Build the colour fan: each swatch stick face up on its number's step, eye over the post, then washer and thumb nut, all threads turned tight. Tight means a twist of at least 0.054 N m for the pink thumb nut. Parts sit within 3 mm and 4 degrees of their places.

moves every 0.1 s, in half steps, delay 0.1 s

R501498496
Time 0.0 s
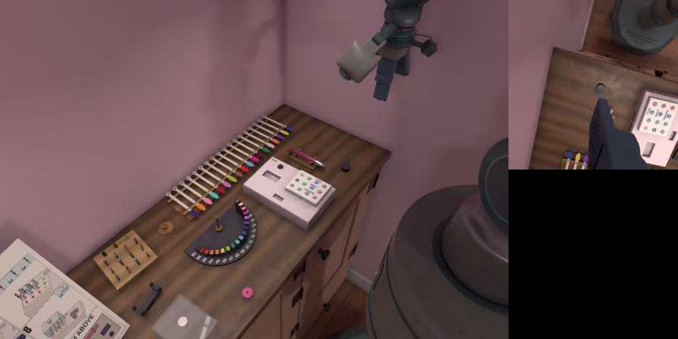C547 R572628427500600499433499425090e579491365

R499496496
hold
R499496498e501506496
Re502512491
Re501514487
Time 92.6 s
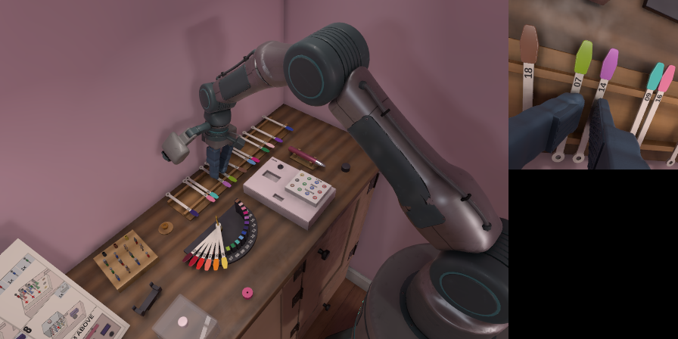C547 R461688421485598483436478426011e526572374

R497496495
R499490498
R502486501
R508482514501498502500
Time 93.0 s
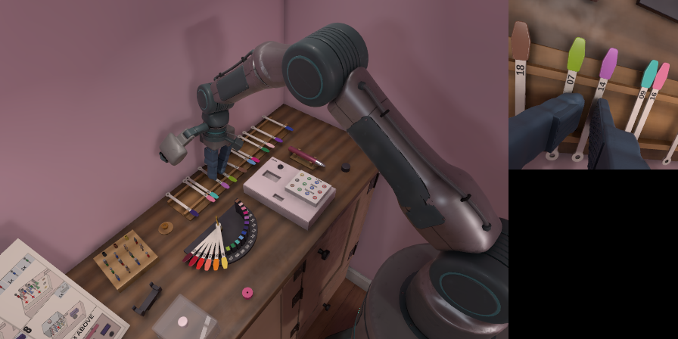C547 R460687420485598483436478426011e525572374

R511484528
R514486538500498500500
R514486536
R510490522500498500500
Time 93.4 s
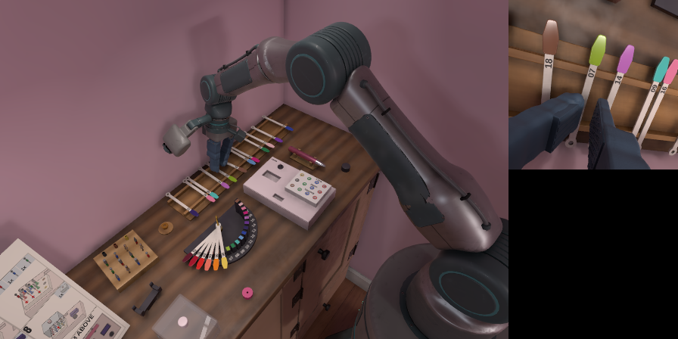C547 R462684426485597483437478425011e527572376

hold
hold
hold
R493506489
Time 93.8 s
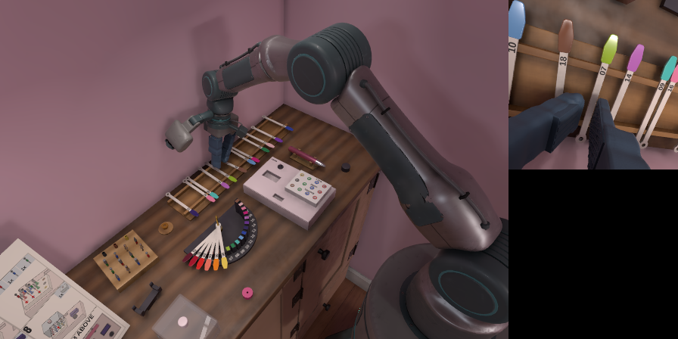C547 R462684428485597483438477425011e528573377

R487514481
R489520482
R496518493
R501518498
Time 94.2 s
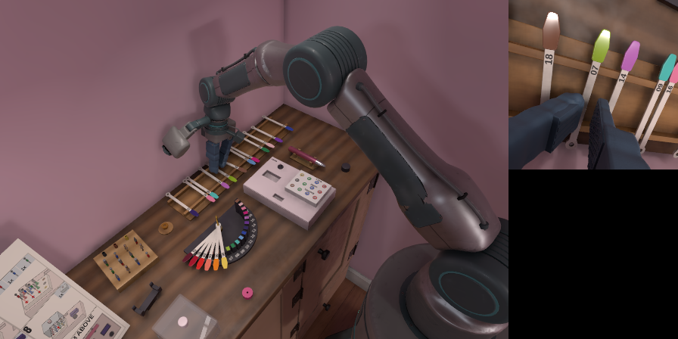C547 R460687426485597483438478425011e526574377

R502518499500500500500
R501518498
R501514498
R501508498
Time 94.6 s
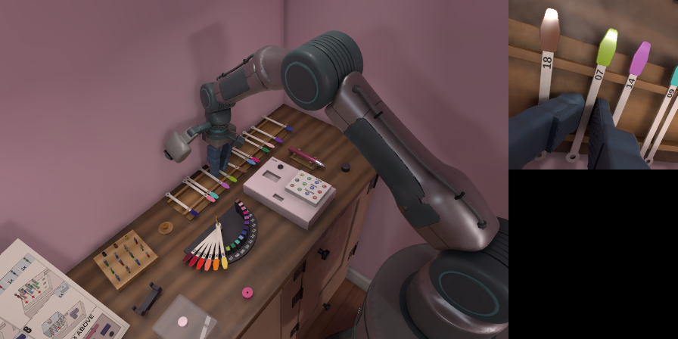C547 R460691426486597483438478425011e525577378

R502504499500500500496
hold
hold
hold
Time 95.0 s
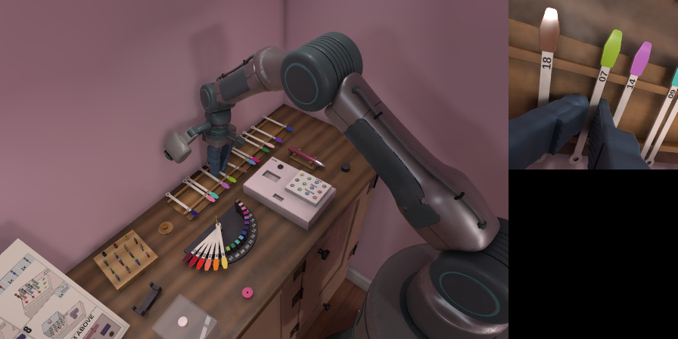C547 R460691426486597482438477425007e525577378

hold
R501504498502500499497
hold
hold
R501492498
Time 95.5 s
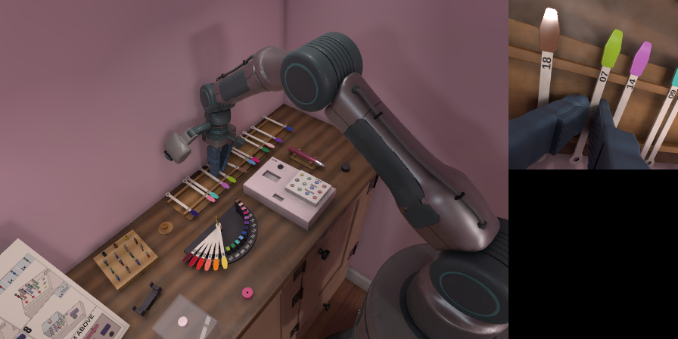C547 R460691426486598483438478425006e525577378

R503476497
R504446493501502502500
R508420483501504502500
R512406466499506502500
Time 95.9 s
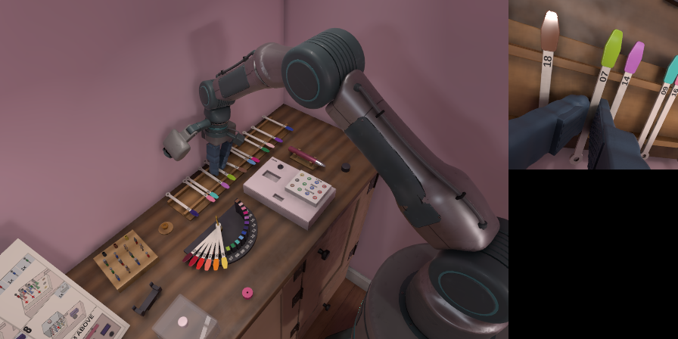C547 R460687425486597483437478425006e526574376

R515406448499510502500
R520420427499516502500
R524438409497520503500
R523464391495524503500
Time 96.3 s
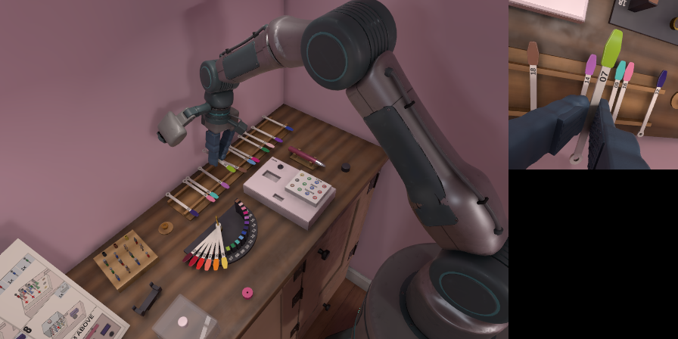C547 R463669416482597484432476430006e533559366

R522484380495526505500
R519496375495526505500
R515496376495526505500
R508498382493524506500
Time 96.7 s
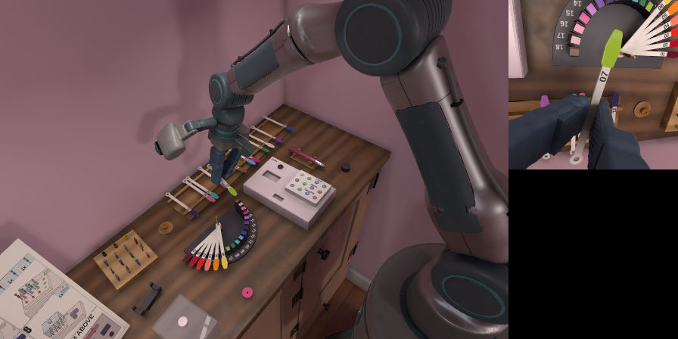C547 R468665392476596486422472444006e541545351

R505502391493522506500
R502514413495518505500
R501526432495514503500
R500538452497510503500
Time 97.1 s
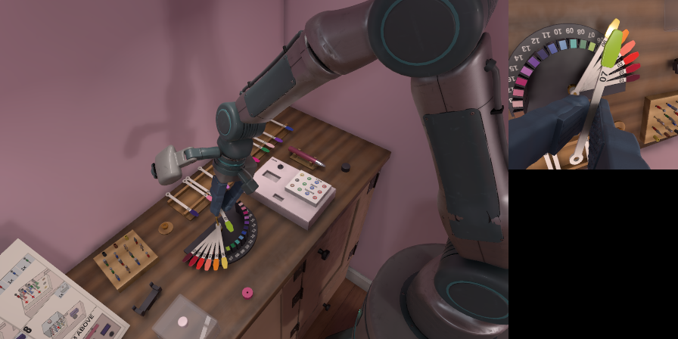C547 R469666370470594487415467459006e546539340

R501542471
R501532487498502501500
R501520496
R502506499
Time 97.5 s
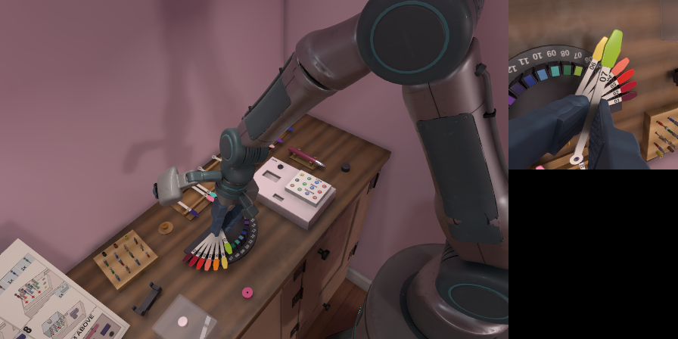C547 R469674363468594487413466464006e542540340

hold
hold
R502498499
hold
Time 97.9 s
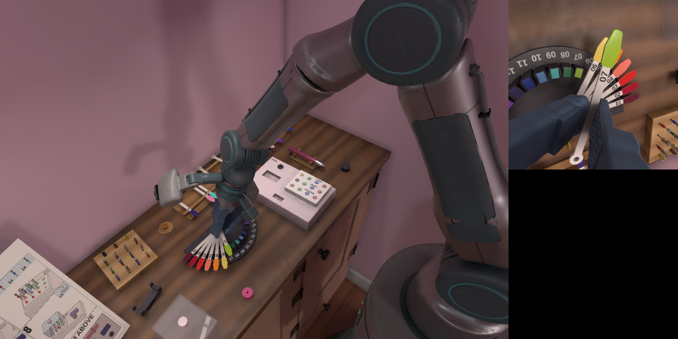C547 R469675363468594487413466464006e541541340

hold
hold
R502498501
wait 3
R504500499
R506504500
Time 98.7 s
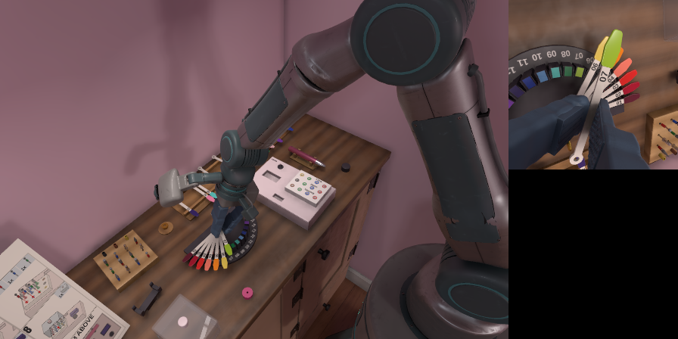C547 R469675363468594487413466464006e541541340

R509506502
R507508502
R504508501
R504508499
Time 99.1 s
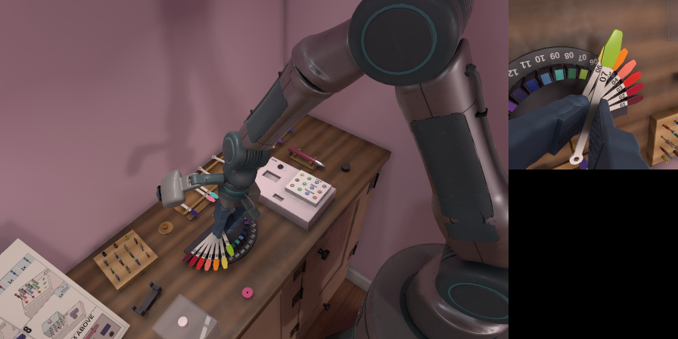C547 R470677363468594487413466464006e540541341

R504508499
R502506499
R502504499
R502504499
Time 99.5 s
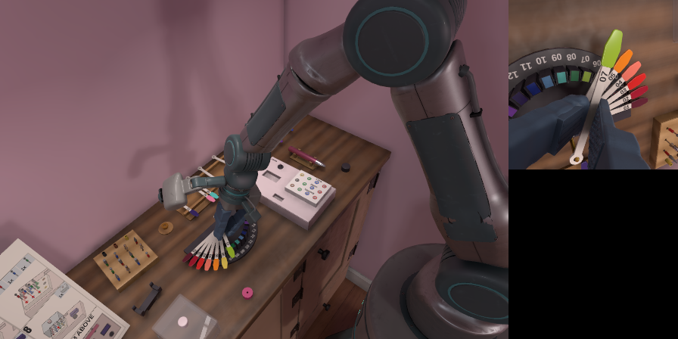C547 R470679364468594487413466464006e539542342

hold
R502502499
hold
hold
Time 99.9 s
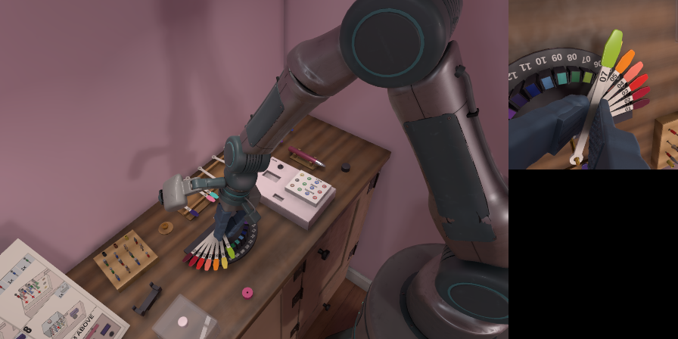C547 R470680364468594487413466464006e539543342

hold
R502502499
R502508499
R502512499
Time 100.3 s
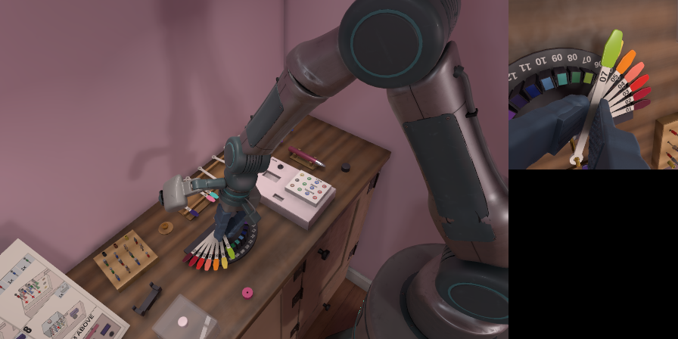C547 R470681364468594487413466464006e538543342

R502512499499500502500
R502514499499500504500
R502512499499500504500
R502506499
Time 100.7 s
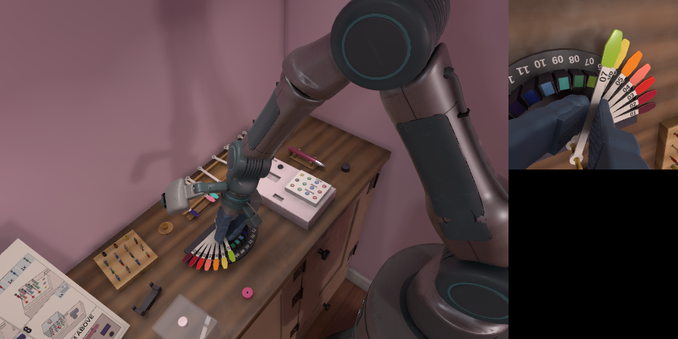C547 R470684364467593486414464464006e537544344

R502500499499500502505
hold
hold
hold
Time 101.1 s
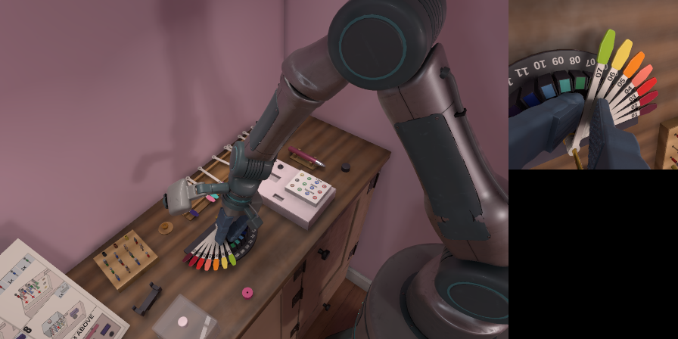C547 R470685364466593485414463464011e536545345

hold
hold
R502484499
R502466499
R504436499
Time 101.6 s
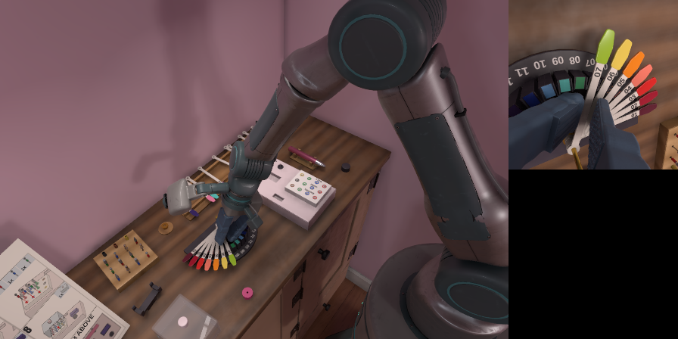C547 R470684364466593485414463464011e537544344

R505416503
R511412518501498498500
R518428537501494498500
R524456562501490498500
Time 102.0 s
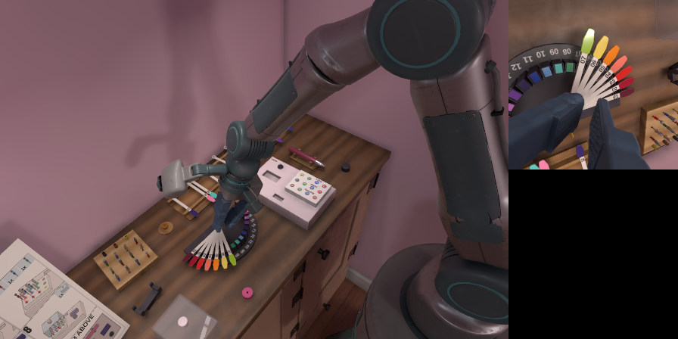C547 R471667366466593486415464463011e548537339

R530480583503488497500
R536494604505484495500
R540498620505482495500
R540498630505482495500
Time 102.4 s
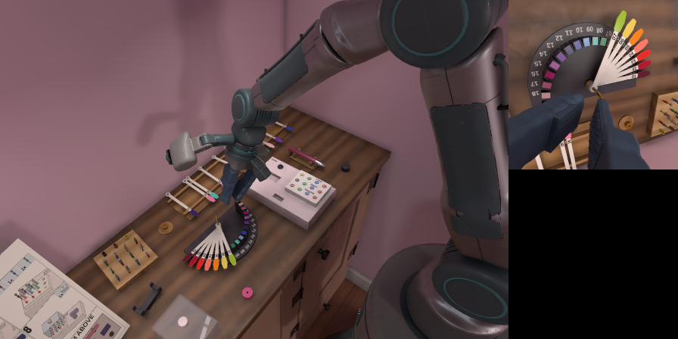C547 R476663381469594485417466455011e549538345

R539500632505482495500
R533500632506480492500
R527500634506480492500
R523500635507480494500
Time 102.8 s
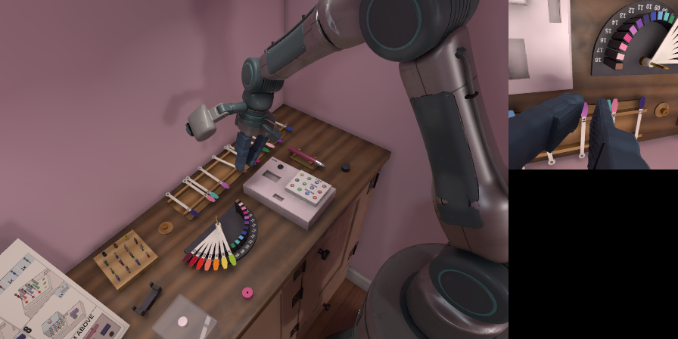C547 R483663409475595483423470443011e548545359

R519504636505480495500
R514516631505482495500
R510532624505484495500
R507550604503486497500
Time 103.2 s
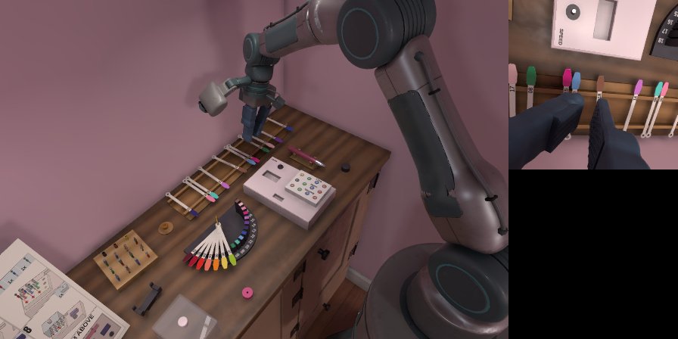C547 R487665437481597483431474432011e545559376

R503564582503488497500
R500568556504490499500
R497560534504494499500
R498542515
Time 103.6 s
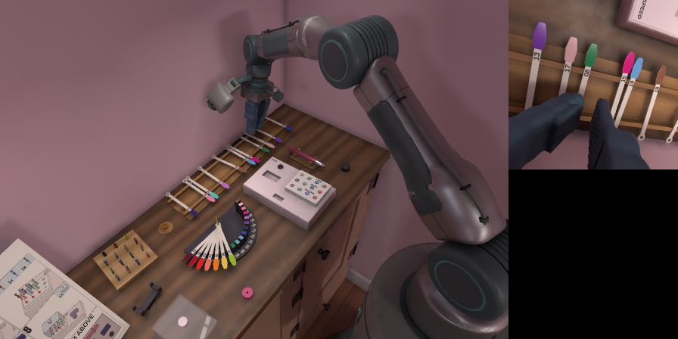C547 R488677456485597482437477426011e541577390

R499526502
R499510496
hold
hold
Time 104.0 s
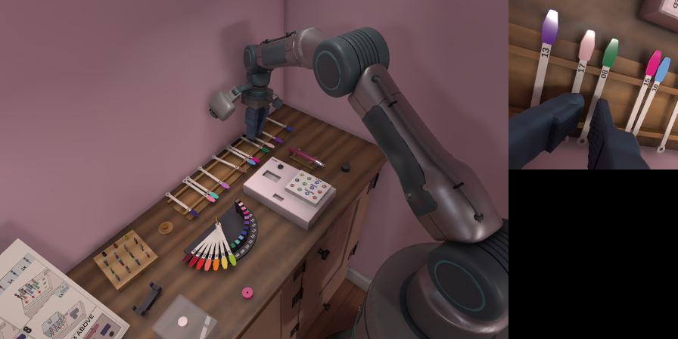C547 R488684458486597483438477425011e540582393

hold
hold
hold
R498496494
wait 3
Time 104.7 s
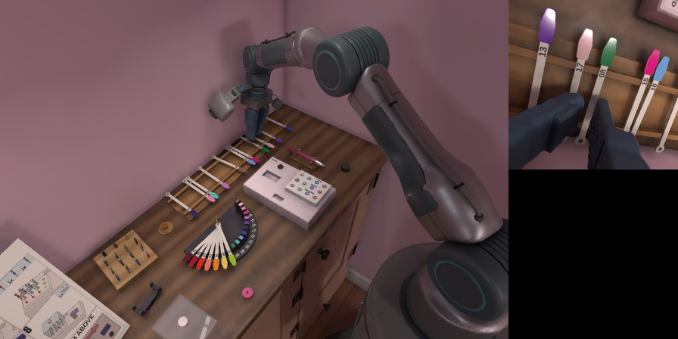C547 R488684458486597483438478425011e540582392

R508502500
R517508502
R524512504500498500500
R521512503
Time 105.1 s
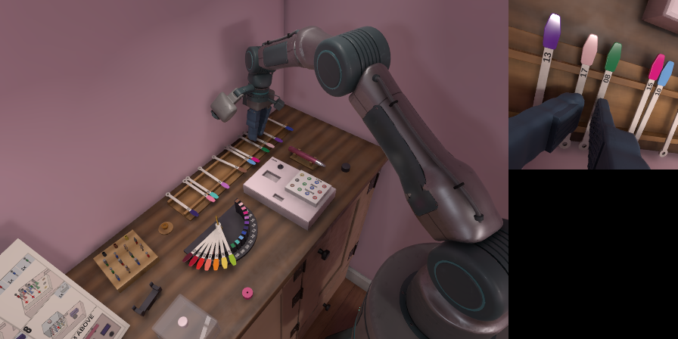C547 R490685458486597483438478425011e541582393

R513512501
R506512498
R508508506
R514502513
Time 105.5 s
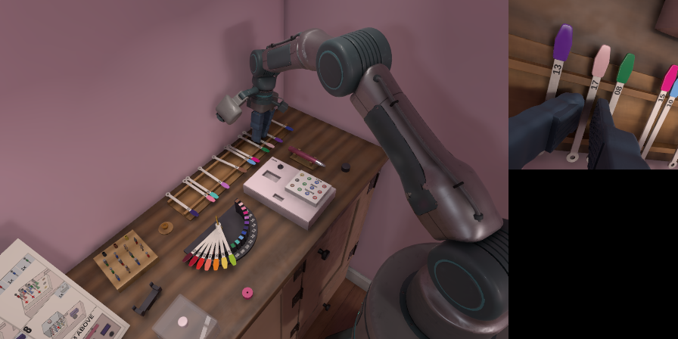C547 R492688459486597483438477425011e542583394

R513496511
R502492501
R483486490
R466482480
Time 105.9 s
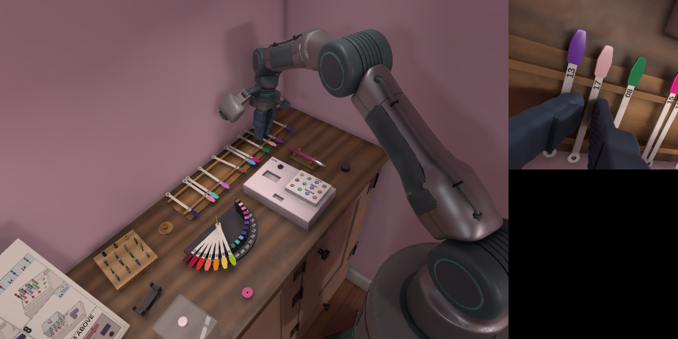C547 R494688461486597483438477425011e543584395

R457488470
R460498467
R475506477
R491510490
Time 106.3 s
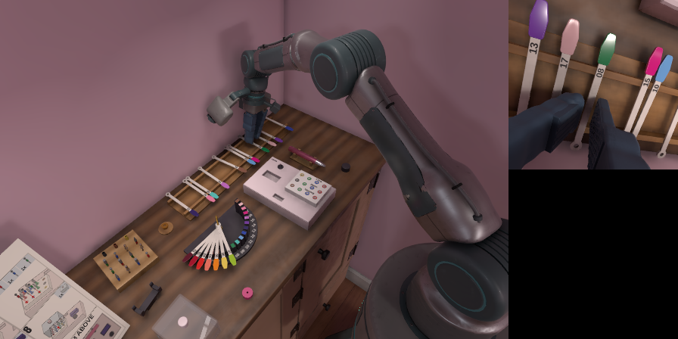C547 R486687456486598483438478425011e539583392

R501514496
R501518498
R501518498
R499514498
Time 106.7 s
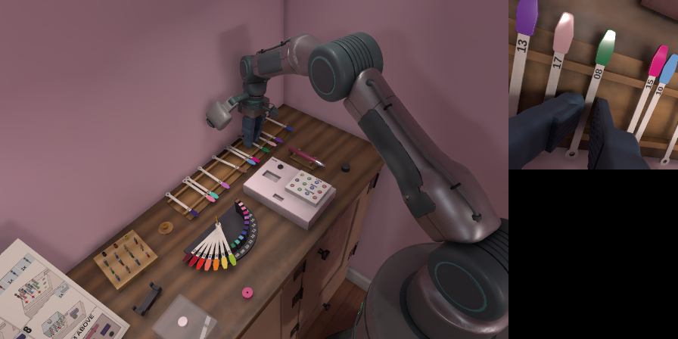C547 R485691456486597483438478425011e538585393

R501506498
hold
hold
R499504496500500500496
hold
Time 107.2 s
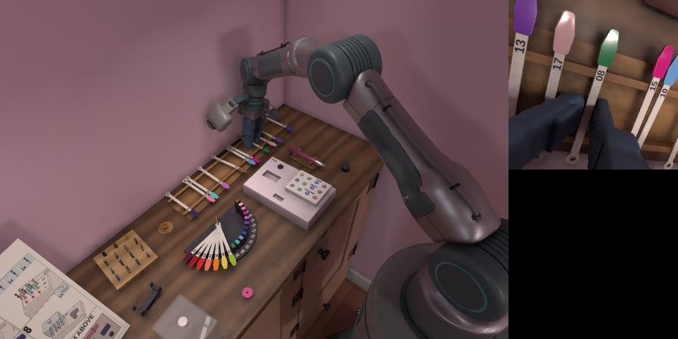C547 R485691456486597482438477425011e538586393

hold
hold
hold
R499504498500500500497
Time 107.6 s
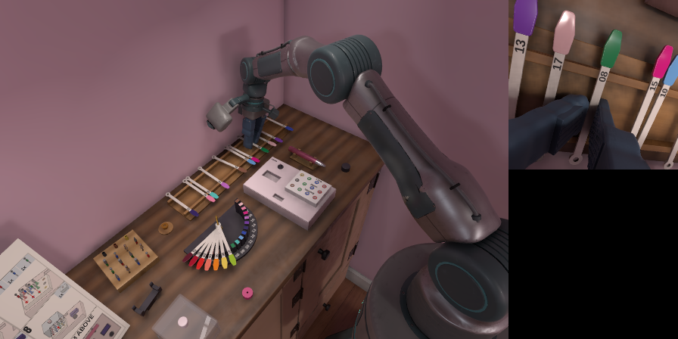C547 R485691456486597482438477425007e538586393

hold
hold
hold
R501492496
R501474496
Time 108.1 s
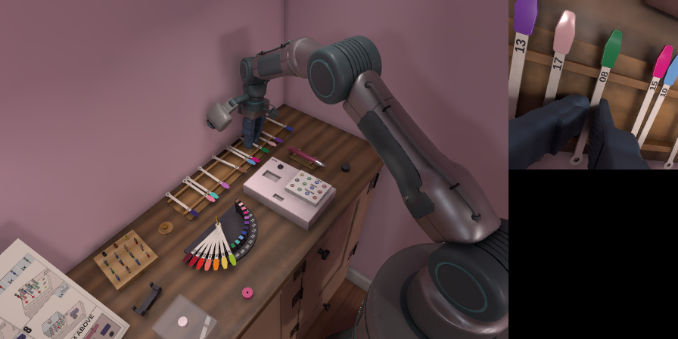C547 R485691456486597482438477425006e538586393

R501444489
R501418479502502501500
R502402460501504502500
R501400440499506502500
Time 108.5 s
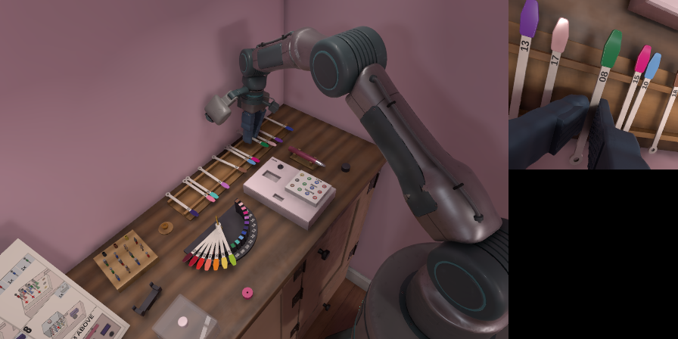C547 R485682454485597483438477425007e539579390

R501416417498508501506
R498436399496508501500
R494462384497510503500
R492480374497512503500
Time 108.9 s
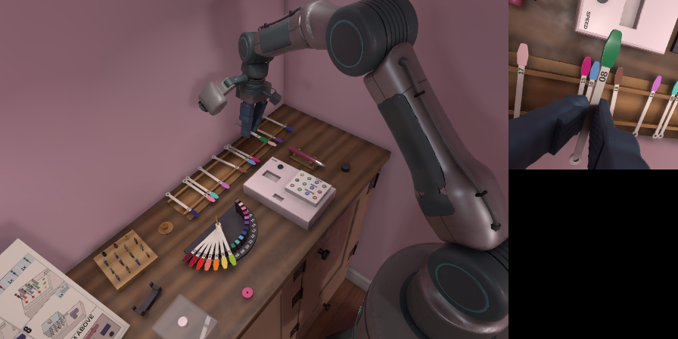C547 R485665439483597483434476428007e543561377

R488494367495512503500
R484496368495510503500
R481498371495510503500
R479496371495512503500
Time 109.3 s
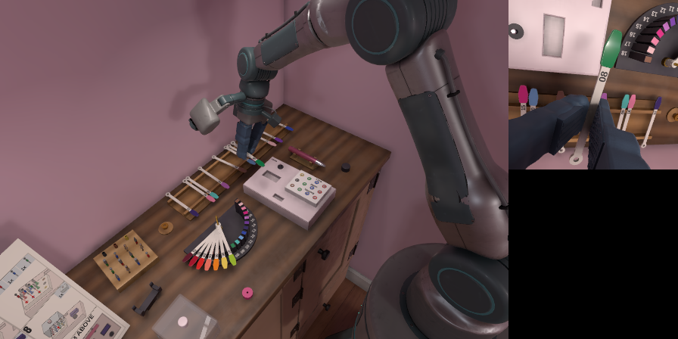C547 R482663409479596483429473436007e547545358

R475498372495512503500
R471498373495512503500
R469500380495510505500
R469504390495510505500
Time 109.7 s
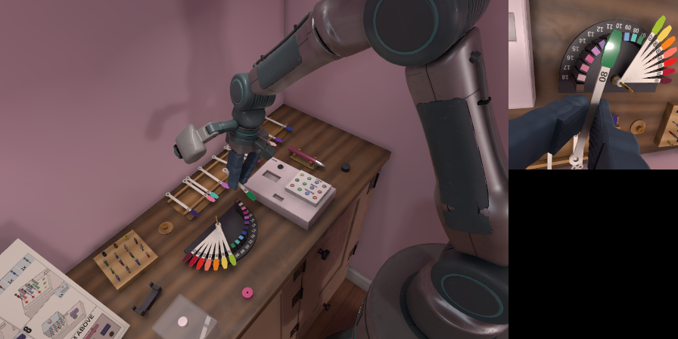C547 R478663386476595482424470442007e547540348

R474518410497508503500
R477532429497506503500
R484542455497504503500
R490544471
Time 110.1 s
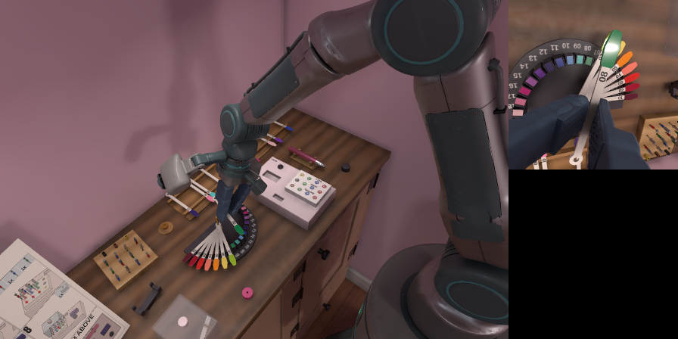C547 R472667367473595482421468447007e546539340

R496536486
R501522496
R502508499
hold
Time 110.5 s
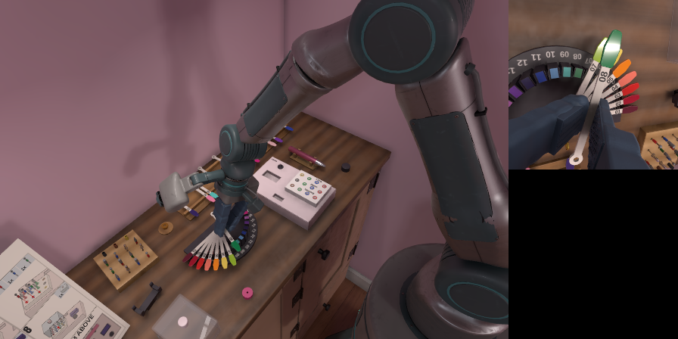C547 R471675363472594481421467448007e541541342

hold
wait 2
R505498503
hold
hold
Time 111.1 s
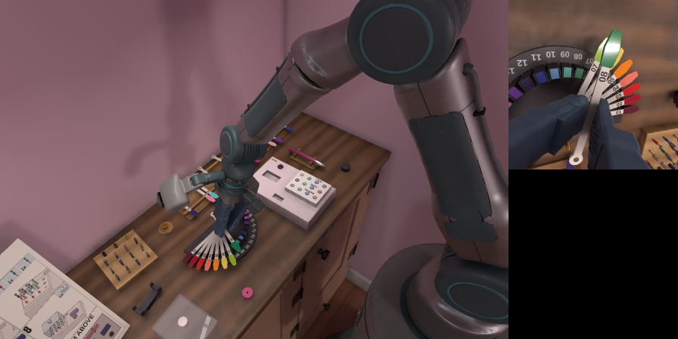C547 R471675363472594481421466448007e541541342

hold
hold
R504502501501502498500
R507506502502502493500
R507508502502500493500
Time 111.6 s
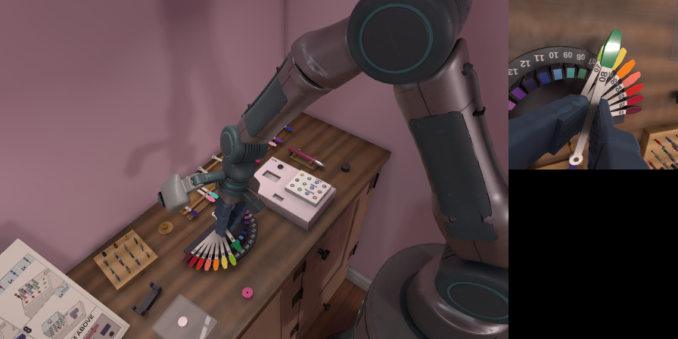C547 R471676364473595482420468449007e541542342

R504508501
R504508499
R504508499
R502508499
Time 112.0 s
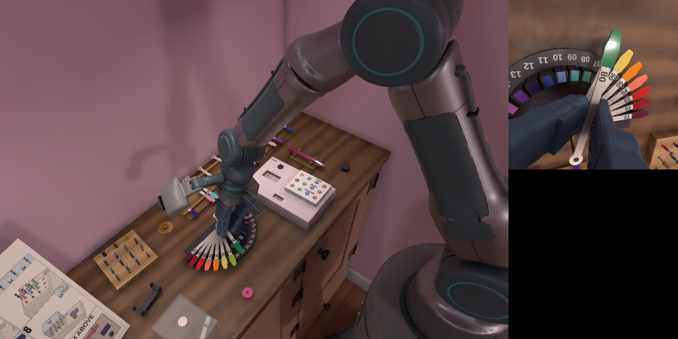C547 R472678364476595483420470448007e539543343

R502506499
R502502499
R504502499
hold
